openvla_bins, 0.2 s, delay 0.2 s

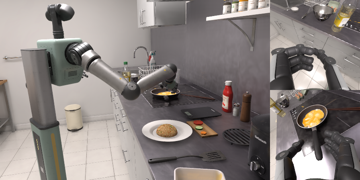R 235 -14 1539, 10 34 94, 96 23 -18, 59, tips 0 -41 145, 23 35 147, 0 35 147, -23 35 147. L -461 -130 2060, 69 35 63, 63 16 -76, 0, tips 0 0 145, 23 -11 109, 0 -11 108, -23 -11 109. Base. Camera 531, -5 -97 -25

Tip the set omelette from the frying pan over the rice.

127 127 133 129 125 128 112 128 129 128 128 127 128 128 127 129 128 127 128 128 128 128 128 128 128 0 128 128 128 128 128 128 128 128 128 128 128 128 128 128 128
